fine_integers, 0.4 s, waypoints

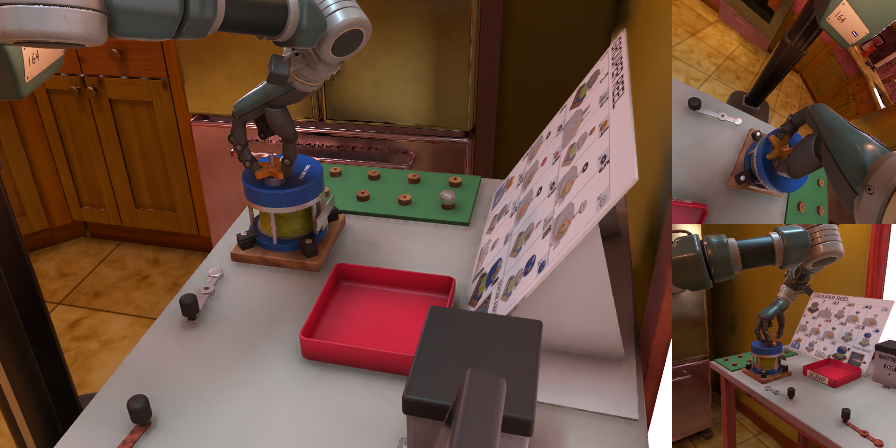R 457 -130 143, 1 0 -100, -94 35 -1, 29, tips 13 23 124, 24 60 124, 6 76 125, -10 43 56, -22 41 51. Base. Camera 641 -951 554, -10 85 -52, 99 8 -6
45734,-12955,14253,-17815,25796,-116,2929,1262,2344,12426,2363,5958,12431,603,7589,12455,-1038,4257,5595,-2177,4146,5101,0,0,0

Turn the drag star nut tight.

45441,-12726,14203,-10682,29431,-41,1424,1700,4441,11834,2286,5502,12275,611,7245,12363,-1012,4221,5608,-2103,4067,5161,-8,6,4
